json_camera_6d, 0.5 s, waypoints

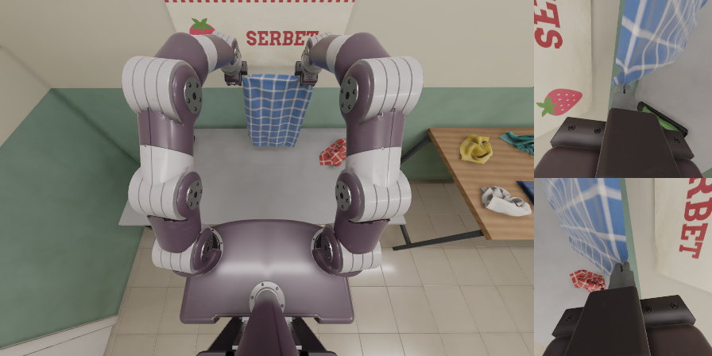R 139 -378 675, 1 -22 97, 1 -97 -22, 3. L -110 -381 677, 1 -22 98, -1 98 22, 2. Base. Head 0 62. Camera 1730, 0 -47 -88
{"right": {"position": [0.139, -0.378, 0.675], "rotation": [-1.000, -0.016, 0.008, 0.014, -0.975, -0.223], "gripper": 0.003}, "left": {"position": [-0.110, -0.381, 0.677], "rotation": [1.000, 0.016, -0.003, -0.015, 0.975, 0.221], "gripper": 0.002}, "base": [0.000, 0.000, 0.000], "head": [0.001, 1.083]}

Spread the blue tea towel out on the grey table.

{"right": {"position": [0.141, -0.442, 0.730], "rotation": [-1.000, -0.016, 0.003, 0.013, -0.929, -0.369], "gripper": 0.001}, "left": {"position": [-0.111, -0.445, 0.731], "rotation": [1.000, 0.010, 0.002, -0.010, 0.932, 0.363], "gripper": 0.000}, "base": [0.000, 0.000, 0.000], "head": [0.001, 1.083]}
